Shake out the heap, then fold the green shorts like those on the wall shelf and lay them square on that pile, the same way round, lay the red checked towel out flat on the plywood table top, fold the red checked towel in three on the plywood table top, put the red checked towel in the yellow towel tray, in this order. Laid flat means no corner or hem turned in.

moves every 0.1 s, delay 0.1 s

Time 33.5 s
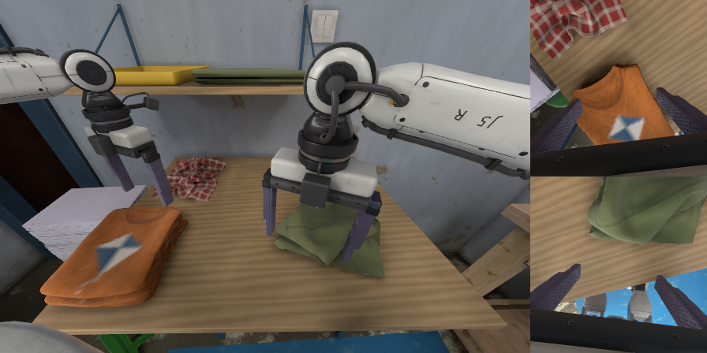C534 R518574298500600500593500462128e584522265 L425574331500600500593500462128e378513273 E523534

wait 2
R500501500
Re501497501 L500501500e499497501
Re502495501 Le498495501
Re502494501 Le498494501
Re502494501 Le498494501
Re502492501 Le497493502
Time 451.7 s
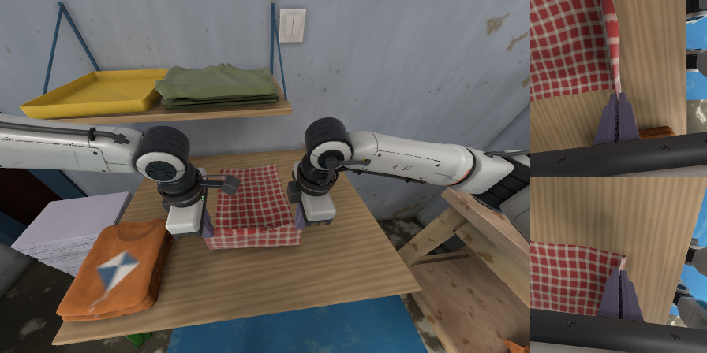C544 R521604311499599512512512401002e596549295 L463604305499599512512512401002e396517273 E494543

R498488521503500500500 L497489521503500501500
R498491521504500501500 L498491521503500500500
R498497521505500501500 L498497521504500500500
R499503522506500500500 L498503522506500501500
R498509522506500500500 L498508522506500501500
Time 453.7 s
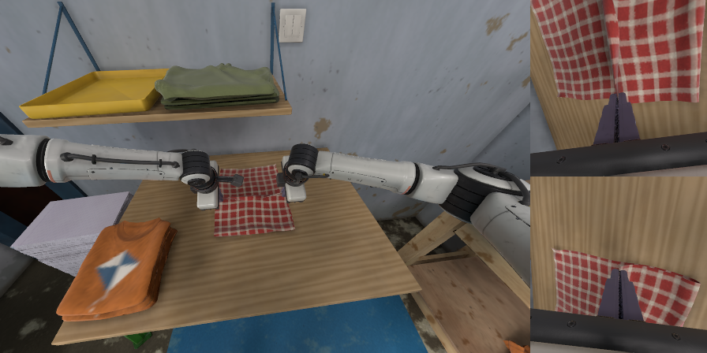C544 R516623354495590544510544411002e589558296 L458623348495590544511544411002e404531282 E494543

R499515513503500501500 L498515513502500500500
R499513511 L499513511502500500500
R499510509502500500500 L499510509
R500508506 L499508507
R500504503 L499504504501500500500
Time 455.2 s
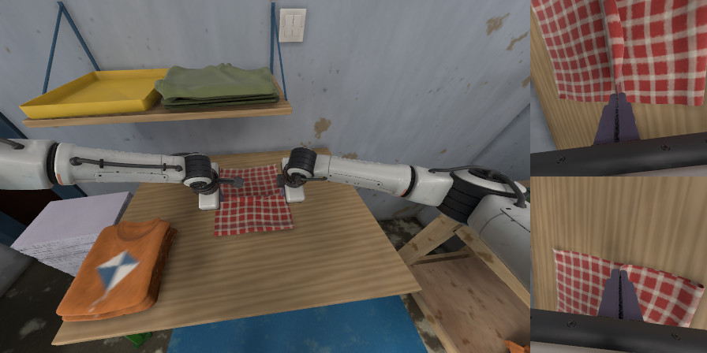C544 R516624355494589545510545411002e589559296 L458624348495589544511545411002e404532282 E494543

R502481482495500499500 L502481481495500500500
R501481481494500499500 L502482481495500500500
R502482481494500499500 L502482481494500500500
R502482481494501499500 L502482480494500500500
R502482480494501499500 L503482480494500499500
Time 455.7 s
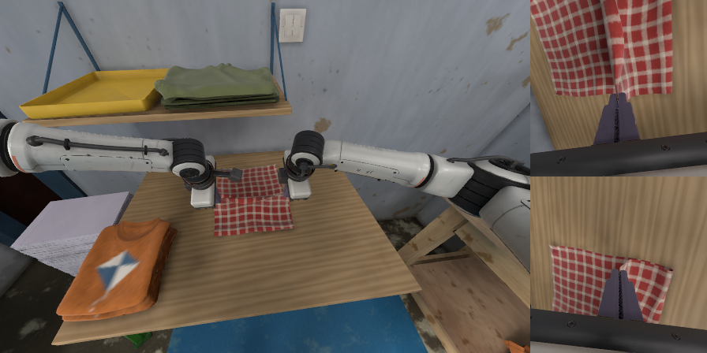C544 R517613345496593537511537408002e592554297 L459614338495593537511537408002e401524279 E494543

R502482480494500499500 L502482480494500499500
R502483479494500499500 L502483480494500500500
R502484479494500499500 L502484479494500500500
R503486477494500499500 L502486477494500499500
R503487476494500500500 L502487476494500499500e496490494
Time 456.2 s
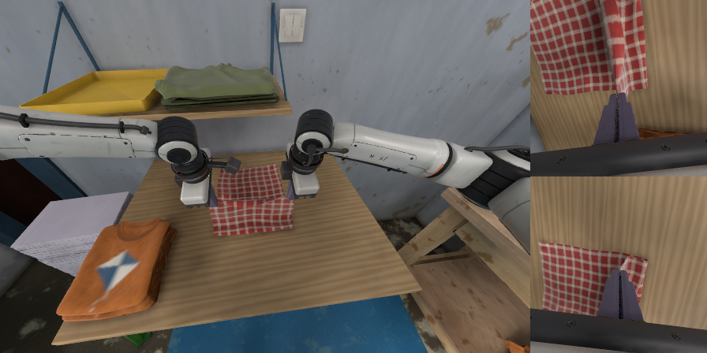C544 R519604334497596527511527404002e593549297 L461604327496596527511527404002e398519276 E494543

R503489476494500500500 L503489476494500500500e497490495
R502490477494500499500 L503490477494500500500e498493496
R502493481495500499500 L502493481494500500500e498496497
R501497488496500499500 L501497487495500500500
R500502499499500500500 L500503498499500500500
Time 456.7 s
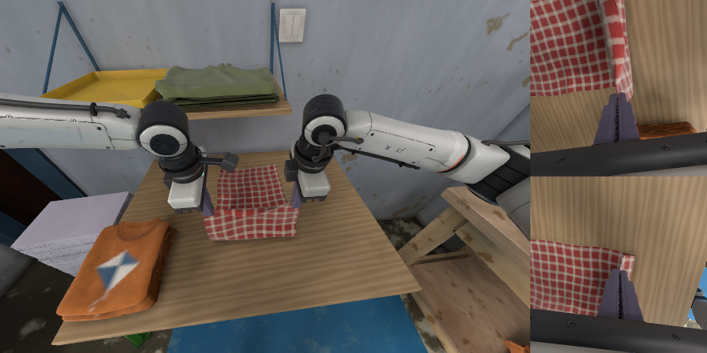C544 R520598321498599517511517402002e594547297 L462598315498599517511517402002e397515273 E494543

R499507509502500500500 L499507509503500500500
R499512517504500500500 L498511517504500500500
R498514521505500501500 L498514522504500500500
R497516523505500501500 L498516523505500501500
R498516523505500500500 L498516523505500501500
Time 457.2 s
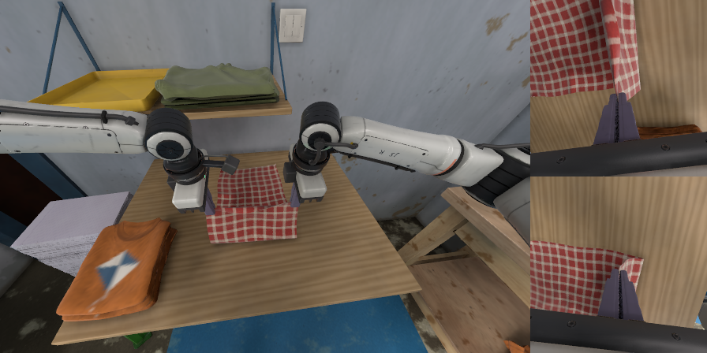C544 R520602327498598521511521403002e594548297 L461602320497598520511520403002e398517275 E494543

R498516521505500500500 L498516521505500500500
R497517520505500501500 L498517520505500500500e504507505
R497518519505500501500 L497518520505500500500e505507505
R498519519504500501500 L498519519505500500500
R499519519504500501500 L498519518504500500500
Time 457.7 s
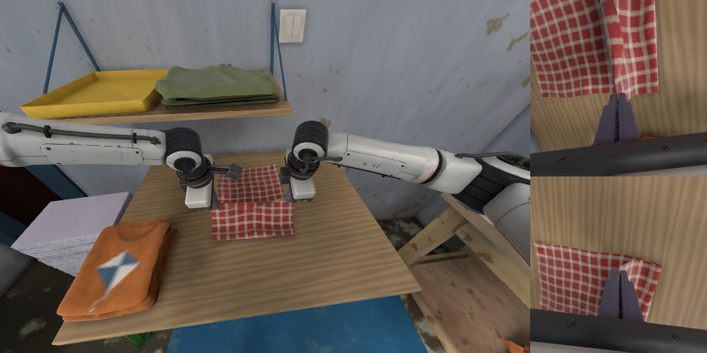C544 R518612338497596529511529405002e592553297 L460612331496596529511529405002e400522278 E494543

R499519519505500500500 L498519519504500501500
R498520518505500500500 L498519519505500501500
R498519518504500501500 L499519518505500500500
R498518517504500501500 L498519517504500500500
R498518517 L498518517503500500500
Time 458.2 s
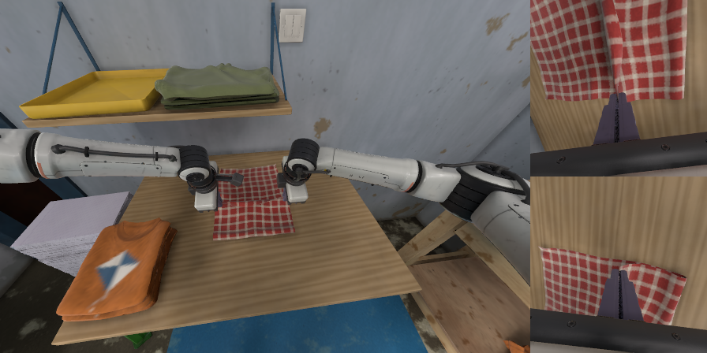C544 R517622348496593536511536407002e589558296 L459622342495593536511536407002e403529281 E494543

R498516515503500500500 L499516515503500500500
R498514512 L498514512
R499511509502500501500 L499511510502500500500
R500508507 L499508507
R501504504 L500504504
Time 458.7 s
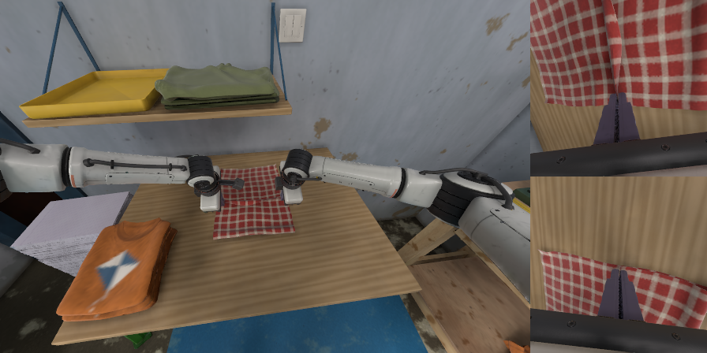C544 R516631356496592540510540409002e586561297 L458631349495592540511540409002e406536283 E494543

hold
hold
R500500500
hold
hold
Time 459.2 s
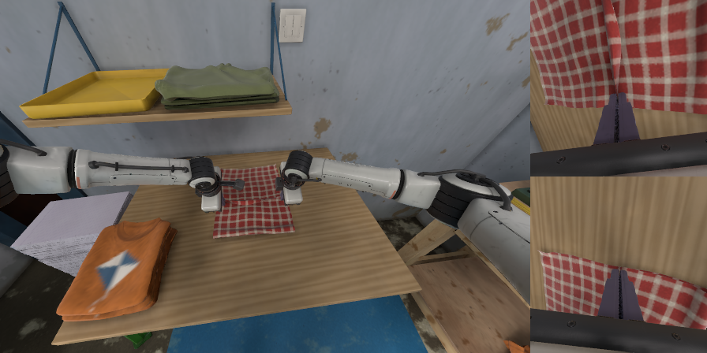C544 R516632357495591540510541409002e586562296 L458632350495592540511540409002e407536284 E494543

hold
R499499501500500500506 L500499501501500500506
R499499502 L499499502
R500499503501500500511 L499499503500500500510e503495501
R500499503e500496501 L500499503500500500500e503496501
R500498503501500500506 L500498503501500500508
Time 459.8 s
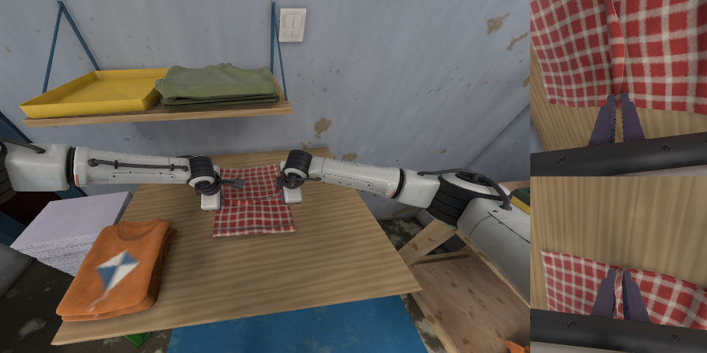C544 R516631358495591541510541409013e586562297 L458631351495591541510541409012e407535284 E494543

R499497503 L500498502
R499499502500499500505 L499499502501500500505
R500498503 L500498503
R500498503501500500500 L500498503
hold
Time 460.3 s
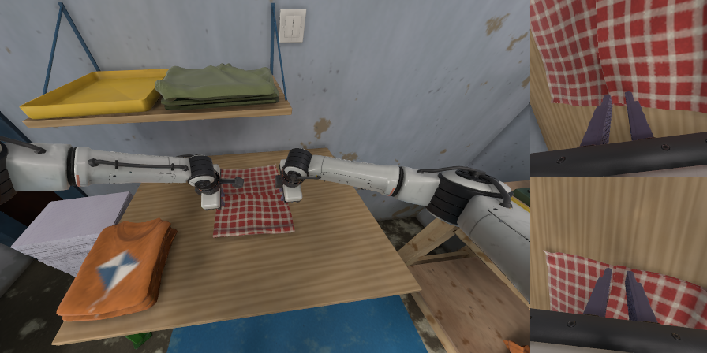C544 R516631359495591542511542410024e586561297 L458630352495591542511542410023e407535284 E494543

R499500501 L500499501
hold
R500500500500500500503 L500500501500500500503
hold
hold
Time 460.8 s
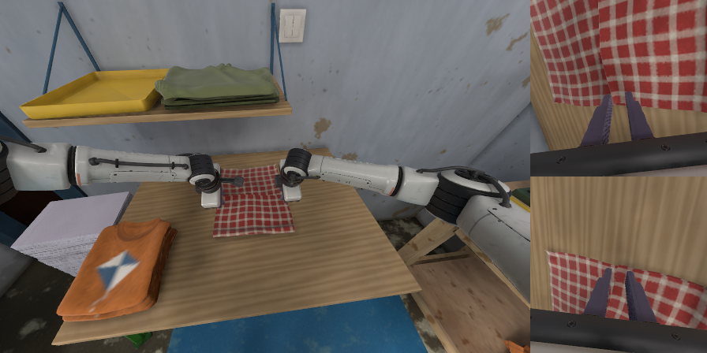C544 R516630360495591542511542410024e585561297 L458630353495591542511542410023e407535284 E494543

hold
R500500500500500500503
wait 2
R500500502 L500500502501500500500
R500500504501500500500 L499500504
R499499506502500500500 L499500506502500501500
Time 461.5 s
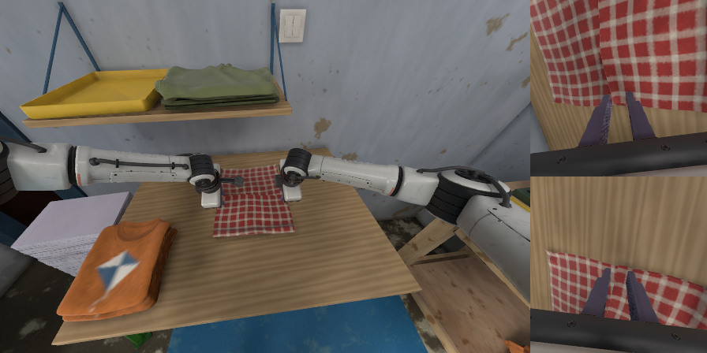C544 R516630360495591542511542410027e585561297 L458630353495590543511543410026e407535284 E494543

R500500508503500500500 L500500507503500501500
R500500509504500500500 L500500508504500500500
R499500509504500500500 L499500509504500500503
R499499509504500501500 L498500509503500500500
R499499509503500501503 L499499509503500500500
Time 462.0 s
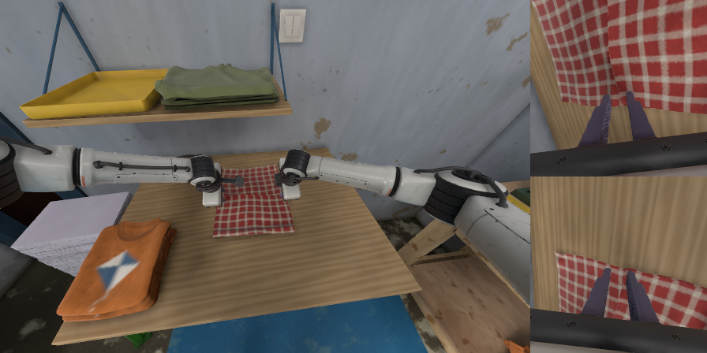C544 R515630364495588547511548413027e584561297 L457630357494588547510548413026e408536284 E494543

R500500509503500500500 L500499509504500501500
R499499508503500500500 L500499508504500501500
R499500506503500500500 L499500506
R499500504 L499500505502500500500
R500500502
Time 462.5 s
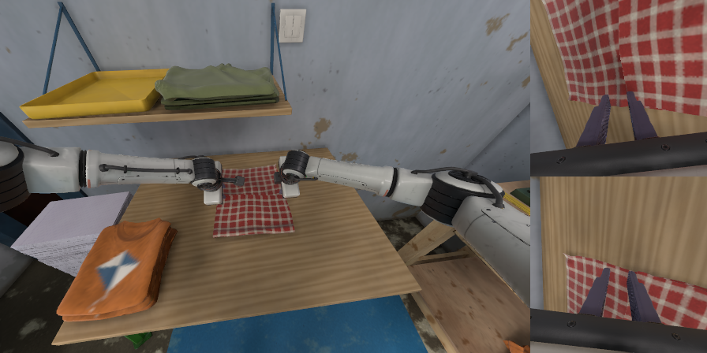C544 R515630369494585552510553416030e584561297 L457630362493585552510553415029e409538285 E494543

hold
hold
hold
R499499502501502501500 L499499502500499499500
R499498504501504503500 L499497504501497497503
R499497506502506505500 L499496506503493495500
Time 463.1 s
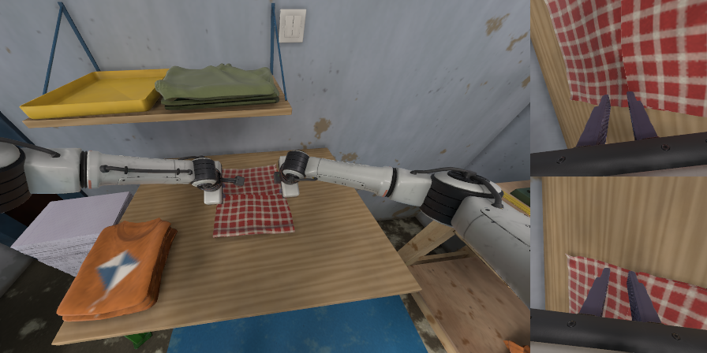C544 R515630370494585553509553416030e583562298 L456630363494584553510554416029e409538285 E494543

R500496508503509507503 L498496508504490494500
R499495509503512509500 L498495509505489492500
R499494510504513510505 L497493510505487491503
R499493511504513511500 L497493511505487491500e498504499
R499493511504513511506 L497494512506487490500e500503500
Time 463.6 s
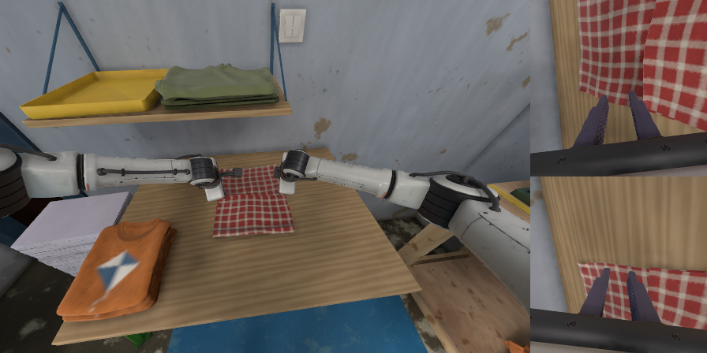C544 R514628373493582558489557418030e583564297 L456627366494581558529557423035e407540284 E494543

R499495511503514511500 L498495512506486490500e499505499
R498495511503513511500 L498496511505486490500
R499498511502513511500 L498498511504487489500
R499499512502513512500 L498498511504488488503
R498500511501512513500 L498499511503488488500
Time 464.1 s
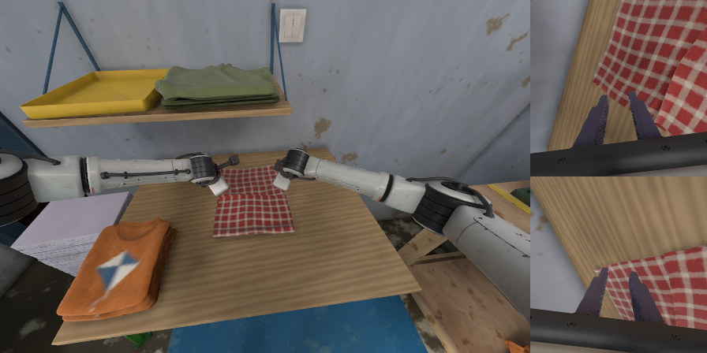C544 R513624380492576564454554430036e582567296 L454625373493576564561554442035e407543284 E494543

R498500510501512513500 L498500511503488488500
R499500511501513512500 L500500511504488488500
R499500511501513512500 L499500511503487488500
R498499511501512513500 L499500511503488488500
R498500511501512513503 L499500511504488488500
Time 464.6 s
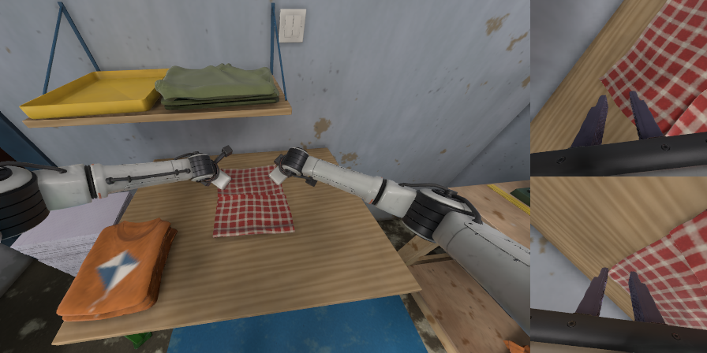C544 R513624386490573567427541445036e579571295 L453624379495573568583541462038e407549283 E494543

R499500511500512512500 L498499511504487488500e503507500
R498500511501512512500 L498500511503488488500e504506501
R499500511501513512500 L498500512503488488500e504508500
R499501512501513512500 L499501512503488488500e505509500
R498501513501512513500 L499501513503488488500
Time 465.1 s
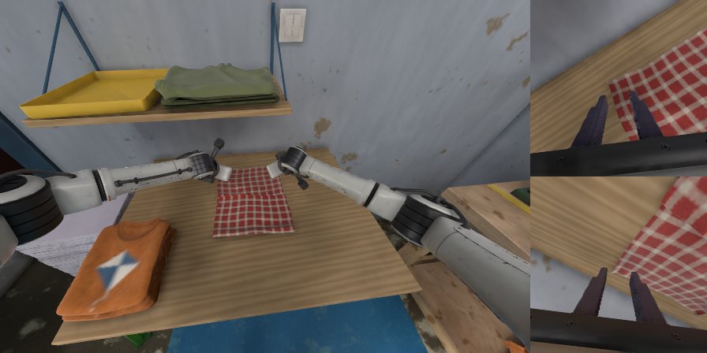C544 R512624392489570570409522465039e575575294 L452624386495570571597521486038e409553283 E494543

R499503514500512512500e490499502 L498503514503488488500
R498504515500511511500e488493505 L498505515502489489500
R498505516500509510500e486494505 L498505516502490490500
R498505514499506507500e486496504 L499505514501493493500
R499504511499504504500e488495504 L499505511500496496500
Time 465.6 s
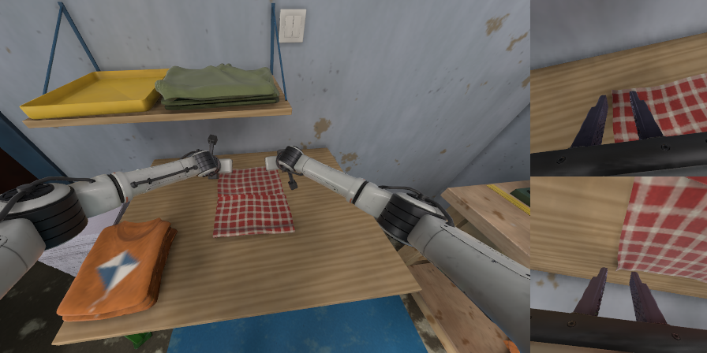C544 R511627400489568573401500485039e568574296 L451626394494568573600500508038e415559284 E494543

R499502506 L499502506
hold
L500500500
hold
hold
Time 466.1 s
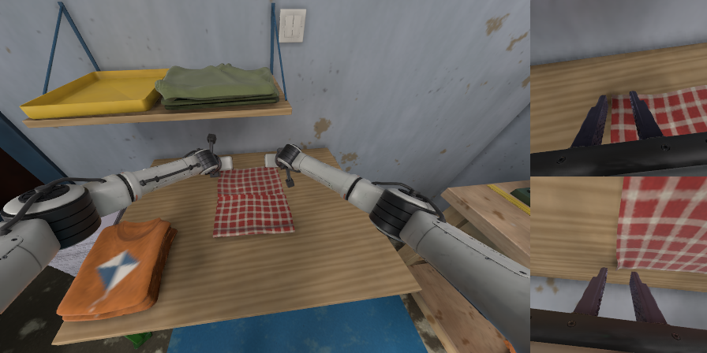C544 R510627403489568572401496489039e564572297 L451627397494568573599496512038e419560285 E494543

R500501501 L500501501
R499503503 L500502502
R497504505 L499505504501500500500
R496505506e490495502 L498506505
R495506506e489493503 L498506506
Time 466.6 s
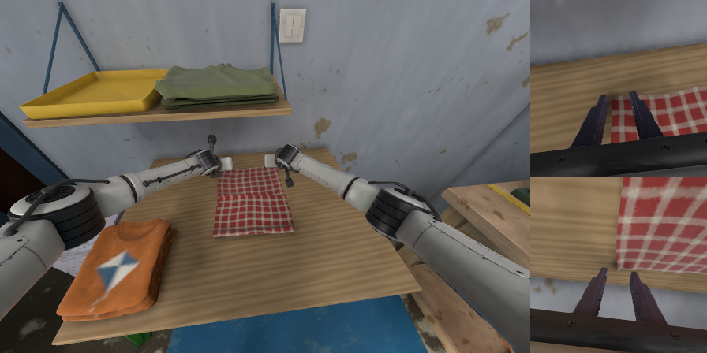C544 R509629405489568572401497489039e562572297 L450629398494568573599496511038e420560285 E494543

R497507506501500500500e490495502 L498506506
R498508506 L499508505
R500508504 L499509504
R499507502 L500507503
R500505502 L500504502
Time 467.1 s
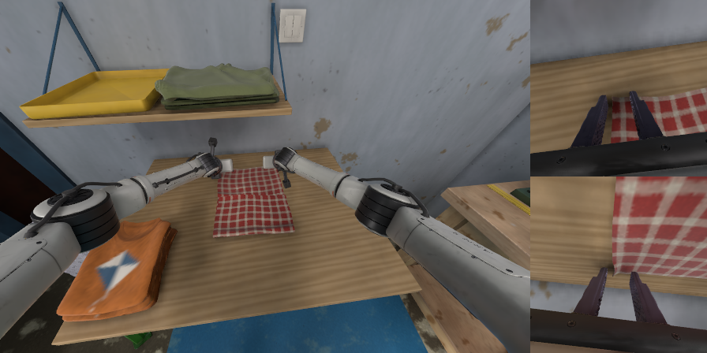C544 R508633408489568573401497489039e557570298 L450633401494568573599496511038e425563286 E494543

L500503501
hold
R500502500
hold
R500502500499500500494 L500503501499500500495
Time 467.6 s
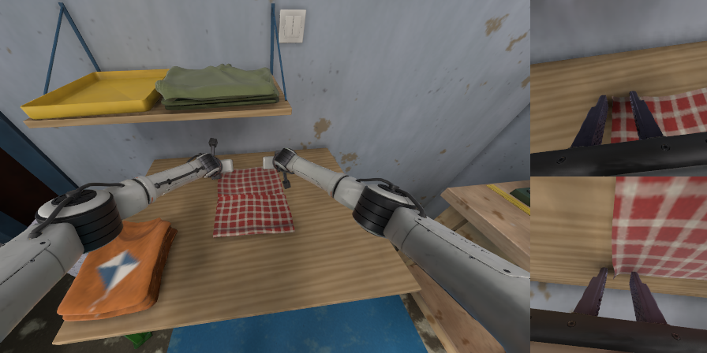C543 R508633408489567573401496489039e555570298 L450633401494567574599496511038e426563286 E494543

hold
R499502501500500500487 L501503501500500500488
R498502501 L502503501
R497502500500500500481 L502503500500500500487
L500504500
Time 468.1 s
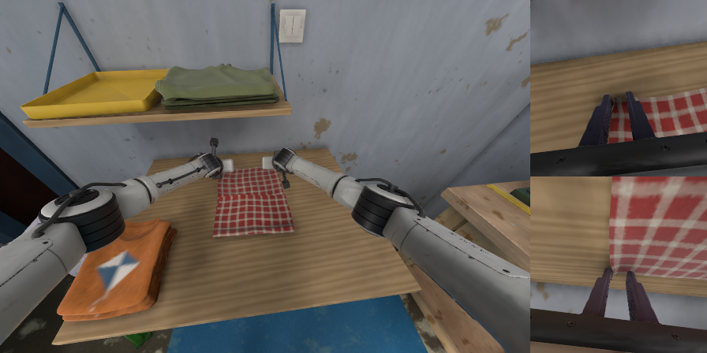C543 R507633408489567573401496488026e555570298 L450633401494567574599496511026e427563286 E494543

R500502500499500499493 L499504500499500500494
L500504500
R500503501500500500495 L500504500499499501494
R499503501
R499503500499500500495 L500504499499500500495
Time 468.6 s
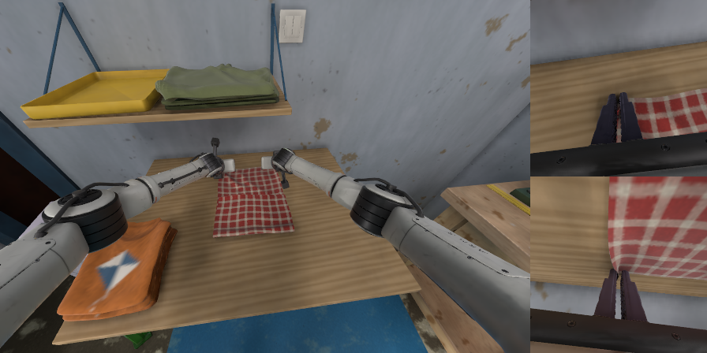C543 R506633408489567573401496488008e554570298 L452633402494567574599496511006e428563287 E494543

hold
R499503500 L501504500
hold
hold
hold
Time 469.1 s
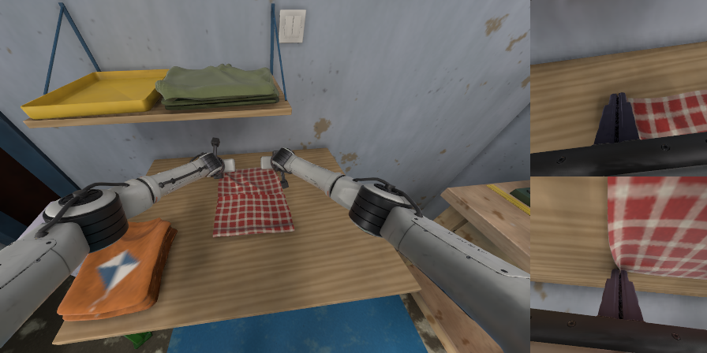C543 R506633408489568573401496488002e553570298 L452633402494567574599496511002e428563287 E494543

hold
R500500498500499498500 L501501497500501502500
R500496495501498496500 L501498494500502504500
R502492492502496494500 L501493492500504506500
R502488490503494492500 L501488491501506508500
R502485489504493490500e521495502 L501486488501507511500
